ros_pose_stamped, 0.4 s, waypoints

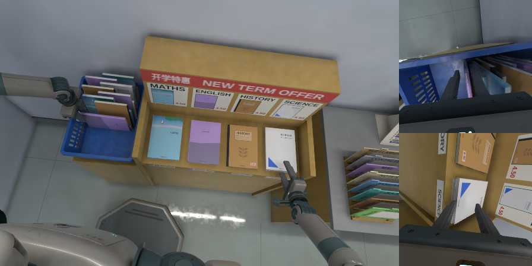R 514 -631 177, 78 10 -61, 61 8 79, 56. L 561 334 131, 1 0 -100, 99 11 1, 33. Base. Camera 194 -207 1248, 35 -1 -94, 21 -97 9
right_pose: {position: {x: 0.5138, y: -0.6308, z: 0.1765}, orientation: {x: 0.594, y: 0.673, z: 0.329, w: 0.292}}
right_gripper: {position: 0.0560}
left_pose: {position: {x: 0.5608, y: 0.3336, z: 0.1313}, orientation: {x: 0.667, y: 0.745, z: 0.002, w: 0.002}}
left_gripper: {position: 0.0327}
base: {forward: 0.0000, left: 0.0000, turn_left: 0.000}

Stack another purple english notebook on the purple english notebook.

right_pose: {position: {x: 0.4878, y: -0.5871, z: 0.1872}, orientation: {x: 0.601, y: 0.651, z: 0.364, w: 0.288}}
right_gripper: {position: 0.0396}
left_pose: {position: {x: 0.5630, y: 0.3088, z: 0.1199}, orientation: {x: 0.667, y: 0.745, z: 0.003, w: 0.001}}
left_gripper: {position: 0.0000}
